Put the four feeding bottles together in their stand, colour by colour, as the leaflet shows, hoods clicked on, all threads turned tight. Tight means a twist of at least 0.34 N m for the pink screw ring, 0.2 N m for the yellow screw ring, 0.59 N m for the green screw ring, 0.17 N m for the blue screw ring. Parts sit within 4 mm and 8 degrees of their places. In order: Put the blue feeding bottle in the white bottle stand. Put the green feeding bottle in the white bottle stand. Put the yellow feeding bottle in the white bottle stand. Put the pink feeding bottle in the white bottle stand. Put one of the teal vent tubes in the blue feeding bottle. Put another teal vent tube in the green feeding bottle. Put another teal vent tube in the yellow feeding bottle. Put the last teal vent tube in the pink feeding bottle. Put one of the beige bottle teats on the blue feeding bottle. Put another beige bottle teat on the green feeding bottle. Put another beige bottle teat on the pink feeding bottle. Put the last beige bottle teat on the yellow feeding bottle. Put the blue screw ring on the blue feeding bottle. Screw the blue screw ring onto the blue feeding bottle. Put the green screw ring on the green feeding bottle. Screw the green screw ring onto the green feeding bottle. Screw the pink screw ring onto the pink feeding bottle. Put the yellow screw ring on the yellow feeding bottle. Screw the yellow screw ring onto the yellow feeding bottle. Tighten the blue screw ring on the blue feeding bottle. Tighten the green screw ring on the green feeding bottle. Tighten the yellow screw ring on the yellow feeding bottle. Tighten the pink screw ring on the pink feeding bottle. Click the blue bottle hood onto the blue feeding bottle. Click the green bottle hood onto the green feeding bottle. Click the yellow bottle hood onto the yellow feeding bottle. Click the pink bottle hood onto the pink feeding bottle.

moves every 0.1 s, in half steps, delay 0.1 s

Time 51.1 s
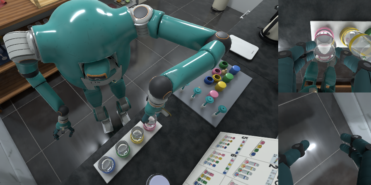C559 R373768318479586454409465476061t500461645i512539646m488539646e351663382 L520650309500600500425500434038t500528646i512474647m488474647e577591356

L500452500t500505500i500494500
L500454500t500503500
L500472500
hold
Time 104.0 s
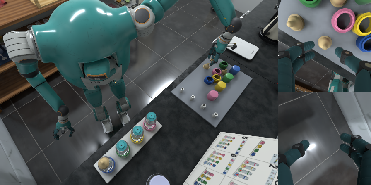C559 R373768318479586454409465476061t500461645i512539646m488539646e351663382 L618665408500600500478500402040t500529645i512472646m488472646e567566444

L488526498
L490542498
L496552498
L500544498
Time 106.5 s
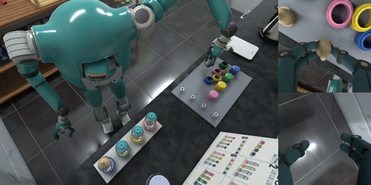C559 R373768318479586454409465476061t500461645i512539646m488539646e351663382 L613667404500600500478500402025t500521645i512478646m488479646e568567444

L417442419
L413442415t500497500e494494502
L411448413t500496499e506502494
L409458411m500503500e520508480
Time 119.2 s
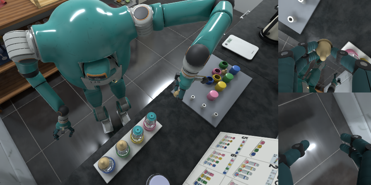C559 R373768318479586454409465476061t500461645i512539646m488539646e351663382 L548642332500600500478500402024t500520645i512479646m488480646e587580394

L401488421e465514366
L409492427
L425494441
L450496460
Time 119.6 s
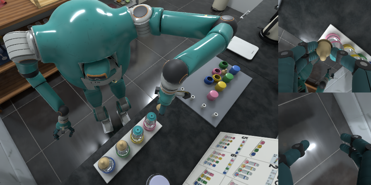C559 R373768318479586454409465476061t500461645i512539646m488539646e351663382 L527640314500600501478501402024t500520645i512479646m488480646e580584365

L474498480
L490500492
hold
hold
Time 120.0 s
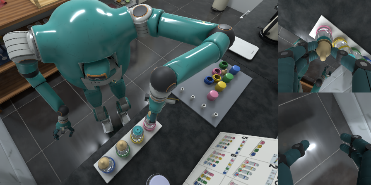C559 R373768318479586454409465476061t500461645i512539646m488539646e351663382 L519639308500600500478500402024t500520645i512479646m488480646e576585356

hold
L500514502502500502500
L500528502
L500532502
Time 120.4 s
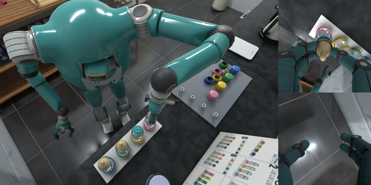C559 R373768318479586454409465476061t500461645i512539646m488539646e351663382 L519641308499600501478501402024t500520645i512479646m488480646e576586356

L500524502
L500514500
hold
L500502500
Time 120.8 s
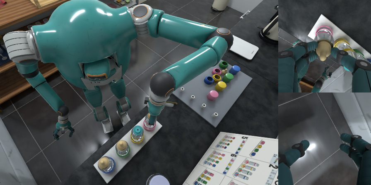C559 R373768318479586454409465476061t500461645i512539646m488539646e351663382 L519646308499600501478501402024t500520645i512479646m488480646e576588356

hold
Lt500497499i500503499m500503499
Lt500499500i500501500m500501500
L500498500t500501500i500499500m500499500
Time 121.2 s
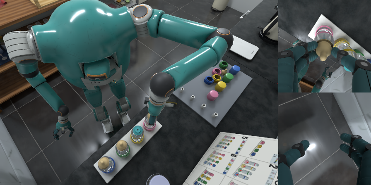C559 R373768318479586454409465476061t500461645i512539646m488539646e351663382 L519646309499600501478501402025t500521645i512479646m488480646e576589356

Lt500502500i500498500m500498500
L500494500t500503500i500496500m500497500
L500480500t500504500i500496500m500496500
L502462500t500505500i500496500m500495500
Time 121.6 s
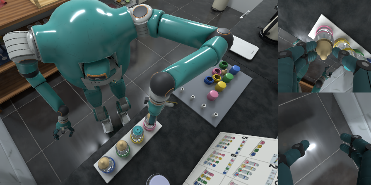C559 R373768318479586454409465476061t500461645i512539646m488539646e351663382 L519644309499600501478501402031t500524645i512476646m488477647e576588356

L508446504500496500500t500504500m500496500
L518438512500490500500
L546460532502482500500i500499500
L576490553502474500500t500501500m500499500e541482590
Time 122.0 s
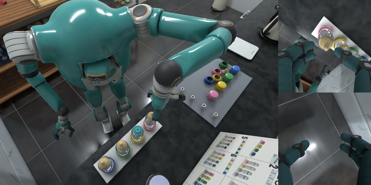C559 R373768318479586454409465476061t500461645i512539646m488539646e351663382 L522633310499600501484501401039t500528645i512473646m488473647e577583358

L599512567500468500500e545484620
L611520575500464500500
L613524577500462500500
L613522575500462498500
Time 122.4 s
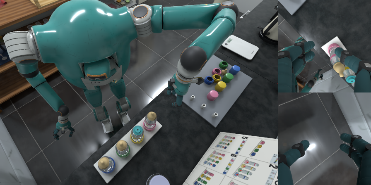C559 R373768318479586454409465476061t500461645i512539646m488539646e351663382 L544636326499600501509501400040t500529645i512472647m488472647e586580383

L615524577500464498500
L613524577500464500500
L613524577502462500500
L613524575502462498500
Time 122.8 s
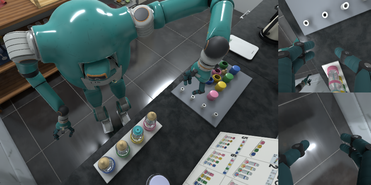C559 R373768318479586454409465476061t500461645i512539646m488539646e351663382 L569641344498600500537501407040t500529645i512472647m488472647e585576413

L613524577500464498500
L613524577500464498500
L615524579500462498500e476486544
L613526577500462498500
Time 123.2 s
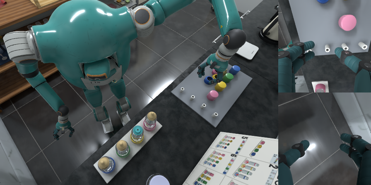C559 R373768318479586454409465476061t500461645i512539646m488539646e351663382 L593646361499600500562501421040t500529645i512472647m488472647e577569429

L613530575500462498500
L611536577502464498500
L609540575502464498500
L605544573500464498500
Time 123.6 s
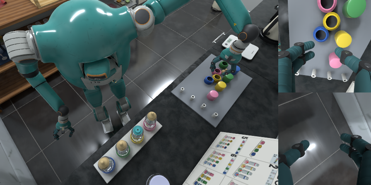C559 R373768318479586454409465476061t500461645i512539646m488539646e351663382 L620654380499600500583501445040t500529645i512472647m488472647e576569432

L601544569500464498500
L593542563500468498500
L566532545500478498500
L540518528500486498500
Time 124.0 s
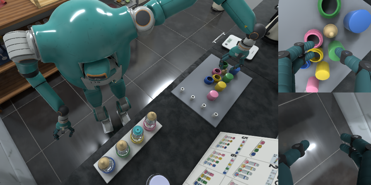C559 R373768318479586454409465476061t500461645i512539646m488539646e351663382 L638662393499600500593501464040t500529645i512472647m488472647e579573428

L518508514
L506502504
hold
hold
hold
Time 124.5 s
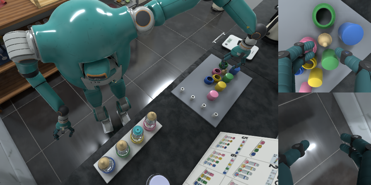C559 R373768318479586454409465476061t500461645i512539646m488539646e351663382 L642664396500600500595500468040t500529645i512472647m488472647e581575426

L500502498t500496500i500504500m500505500
L502506498t500495500i500505500
L504512500t500495500i500505500m500505500
L504516500t500495500i500505500m500505500
L504520500t500495500i500505500m500505500
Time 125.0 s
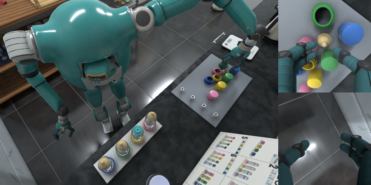C559 R373768318479586454409465476061t500461645i512539646m488539646e351663382 L642665396500600500595500468031t500525645i512477646m488476647e581576425

L502520500t500497499i500502499m500502499
L500518500t500496499i500503499m500504499
L500514500t500499500i500501500m500501500
L500510500t500497500i500502500m500503500
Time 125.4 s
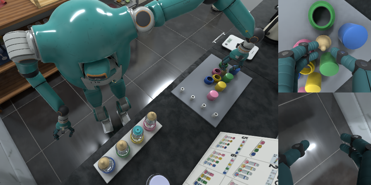C559 R373768318479586454409465476061t500461645i512539646m488539646e351663382 L643670395500600500595500468021t500519645i512481646m488481646e583578423

L500506500i500502500
Lt500501501i500500501m500500501
hold
Lm500499500
Lt500501500
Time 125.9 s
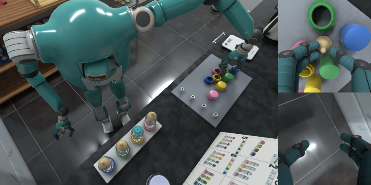C559 R373768318479586454409465476061t500461645i512539646m488539646e351663382 L643671395500600500595500468021t500519646i512481647m488482647e583578423

Lt500495500i500505500m500505500
Lt500494500i500506500m500505500
Li500506500m500505500
Lt500494500i500506500m500506500
Lt500494500i500506500m500505500
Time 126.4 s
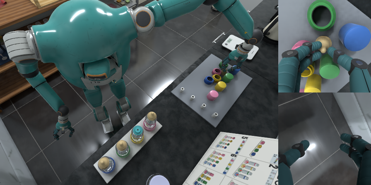C559 R373768318479586454409465476061t500461645i512539646m488539646e351663382 L643671395500600500595500468008t500513646i512488647m488488647e583578423

Lt500494500i500506500m500505500
L500498500t500499500i500502500m500506500
L500484500t500497498i500503498m500502499
L500464498t500495498i500504498
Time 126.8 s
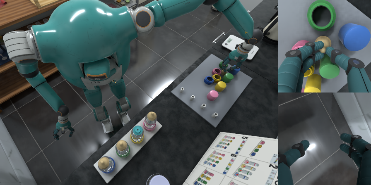C559 R373768318479586454409465476061t500461645i512539646m488539646e351663382 L643670396500600500595500468003t500511647i512490648m488492647e583578423

L496438498
L488422492502502500500i500504499m500502499
L464430474500504500500m500503499
L436450453500506502500e478480532
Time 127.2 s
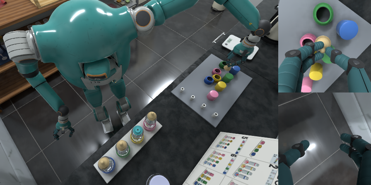C559 R373768318479586454409465476061t500461645i512539646m488539646e351663382 L641656394501600500594499467001t500509646i512491647m488491647e580574427

L413458437500508502500
L399458427500508502500
L395458427500508500500
L395462425500510502500
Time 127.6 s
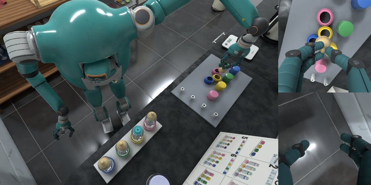C559 R373768318479586454409465476061t500461645i512539646m488539646e351663382 L621647379500600500592500462001t500509646i512491647m488492647e575569433

L393468423500510502500
L391474423500508502500
L391478423500508502500
L391478421500510502500
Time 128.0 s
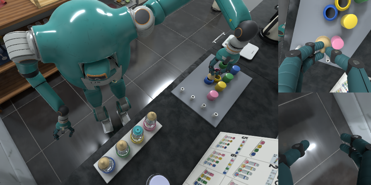C559 R373768318479586454409465476061t500461645i512539646m488539646e351663382 L595639360501600501589499455001t500509646i512491647m488492647e576568431

L389478421498510504500
L391478421498508504500
L391476423500508502500e533528414
L391476423500508502500
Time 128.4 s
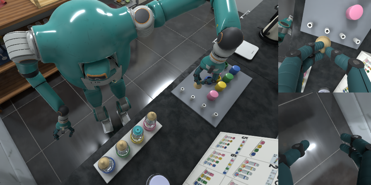C559 R373768318479586454409465476061t500461645i512539646m488539646e351663382 L571634343500600500586500448001t500509646i512491647m488492647e584574416

L391476421500508502500
L389480423500510502500
L391478423500510502500e495514368
L391478423500508502500
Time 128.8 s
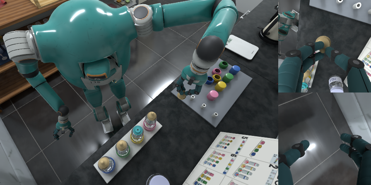C559 R373768318479586454409465476061t500461645i512539646m488539646e351663382 L551630327500600500582500443001t500509646i512491647m488492647e587579395

L389478423500508500500
L389480425500510500500
L391490425500510502500
L393502425500508502500
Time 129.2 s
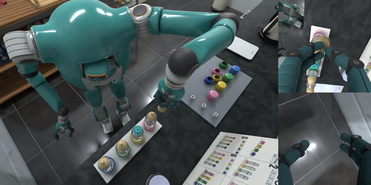C559 R373768318479586454409465476061t500461645i512539646m488539646e351663382 L527625310500600501578500438001t500509646i512491647m488492647e580580365

L401524431498508500500
L415542441498508500500
L440542459
L466528476498504502500
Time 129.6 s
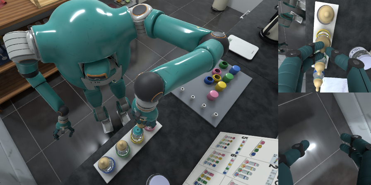C559 R373768318479586454409465476061t500461645i512539646m488539646e351663382 L507631295500600501574500433001t500509646i512491647m488492647e565583343

L486514490
hold
L500500500
hold
L500502500
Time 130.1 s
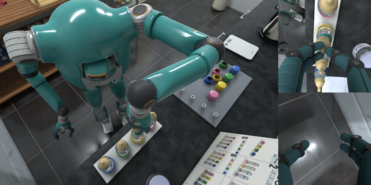C559 R373768318479586454409465476061t500461645i512539646m488539646e351663382 L504634293500600500574500432001t500509646i512491647m488492647e562585339

L504512498e504498504
L508522498500500502500
L506522498
L502520500
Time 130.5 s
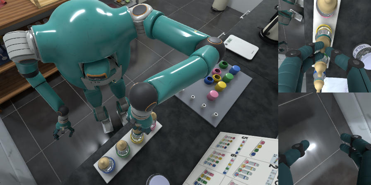C559 R373768318479586454409465476061t500461645i512539646m488539646e351663382 L505637293499600500574501432001t500509646i512491647m488492647e562585340

L500512500
hold
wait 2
Lt500498499i500502499m500501500
Lt500501500i500501500m500501500
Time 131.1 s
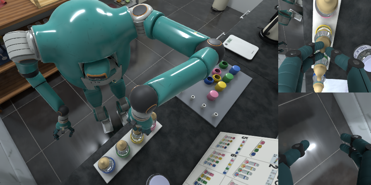C559 R373768318479586454409465476061t500461645i512539646m488539646e351663382 L505639293499600500573501432001t500509646i512491647m488492647e563587340

Lt500502500i500498500m500498500
Lt500503500i500497500m500497500
Lt500503500i500496500m500495500
Lt500507500i500492500m500491500
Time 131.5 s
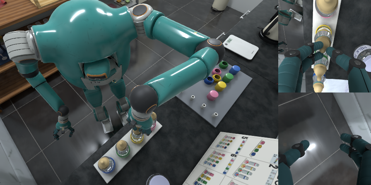C559 R373768318479586454409465476061t500461645i512539646m488539646e351663382 L505639293499600500573501432006t500512646i512489647m488490647e563587340

Lt500514500i500483499m500482500
Lt500521500i500474498m500473499
Lt500519499i500480499m500480499
Li500490500m500490500
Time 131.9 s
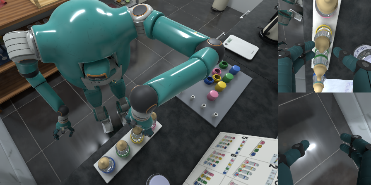C559 R373768318479586454409465476061t500461645i512539646m488539646e351663382 L505639293499600500573501432044t500529646i512469646m488469647e563587340

Lt500505499i500498500m500498500
hold
L500492500m500501500
L502474502
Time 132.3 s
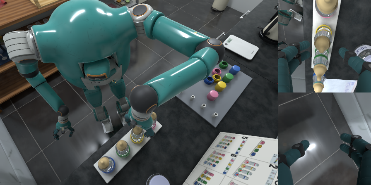C559 R373768318479586454409465476061t500461645i512539646m488539646e351663382 L505639293499600500573501432057t500537645i512463646m488463646e563587340

L514466510
L532468526500502500500
L558478545500506500500
L585490565500510500500
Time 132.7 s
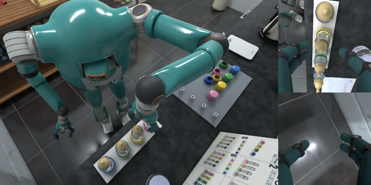C559 R373768318479586454409465476061t500461645i512539646m488539646e351663382 L510632297499600500573501431057t500537645i512463646m488464646e565584343

L601500577500514500500
L607508581500516498500
L605516581500518498500
L605524581502518498500
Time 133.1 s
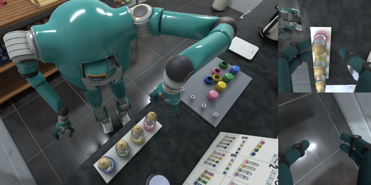C559 R373768318479586454409465476061t500461645i512539646m488539646e351663382 L532633314499600499565500424057t500537645i512463646m488464646e580583365

L603532579502518500500e529488632
L605536579500518500500e517480638
L605536579500518498500e501474632
L603534579500518498500
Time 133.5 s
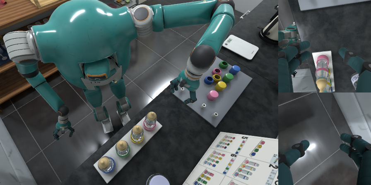C559 R373768318479586454409465476061t500461645i512539646m488539646e351663382 L554640332499600500554501416057t500537645i512463646m488464646e587581395

L603536579500518498500
L603536579500518498500
L605538579500520498500
L603538577500520498500
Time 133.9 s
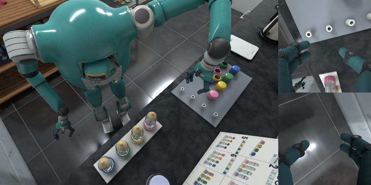C559 R373768318479586454409465476061t500461645i512539646m488539646e351663382 L576648350499600500542500409057t500537645i512463646m488464646e582574420

L603540579500518498500
L601542579500518498500e478484534
L599542577500518498500e488496522
L593540571500518498500
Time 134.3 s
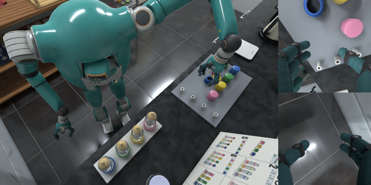C559 R373768318479586454409465476061t500461645i512539646m488539646e351663382 L598657368499600500529500404057t500537645i512463646m488464646e576568431

L575534557500514498500
L546530538502508498500
L524518520502506498500
hold
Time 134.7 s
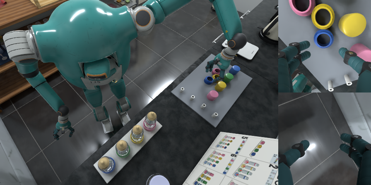C559 R373768318479586454409465476061t500461645i512539646m488539646e351663382 L612664379500600500521500402057t500537645i512463646m488464646e576568432

L502502502
hold
hold
L500514498
L502530498
